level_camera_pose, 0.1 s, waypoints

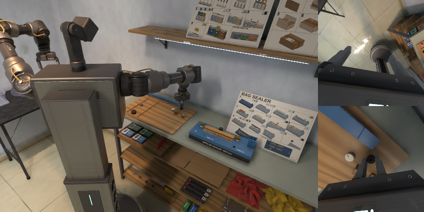R 170 820 1340, 0 100 0, 97 0 24, 24. L -755 506 1330, 0 100 0, 100 0 3, 110. Base. Camera 864, 0 52 86, 100 1 0
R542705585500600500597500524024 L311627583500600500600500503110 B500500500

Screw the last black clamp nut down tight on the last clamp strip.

R545701580500600500593500536017 L311626582
